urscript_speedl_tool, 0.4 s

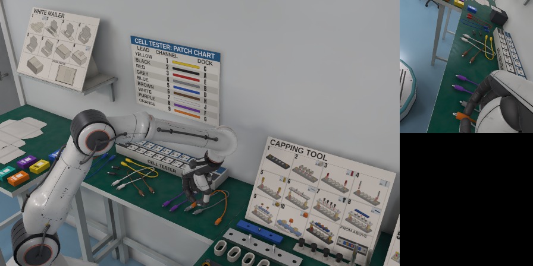R -19 929 1138, 4 97 -25, -60 22 77, 0, tips 25 52 154, 26 78 156, 10 64 89, -15 61 79, -31 59 72. Base. Camera 983, 0 49 87, 100 1 0

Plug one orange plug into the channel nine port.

speedl(in_tool([-0.097, 0.075, -0.072, 0.78, -0.77, 0.25]), a=5)
rq_move(255)
set_thumb([0.000, 0.000, 0.000])
set_index([0.000, 0.000, 0.000])
set_middle([0.000, 0.000, 0.000])
set_ring([0.000, 0.000, 0.000])
set_little([0.000, 0.000, 0.000])
set_base([0.000, 0.000, 0.000])
